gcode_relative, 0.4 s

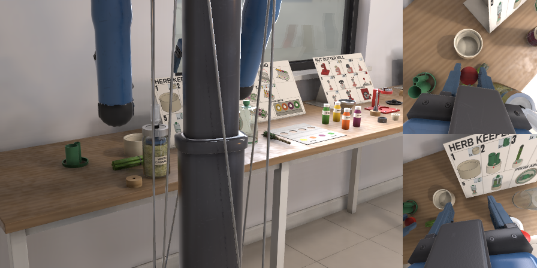R 571 -83 332, 51 14 -85, 25 -97 0, 72. L 485 154 215, 44 -29 -85, -55 -83 0, 37. Base. Camera -1244 309 597, 93 -24 -27, -24 -97 0

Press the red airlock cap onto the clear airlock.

T2 G91 G1 X-83.8 Y-49.0 Z55.6 A-1.0 B-0.9 C-21.4 S0.0
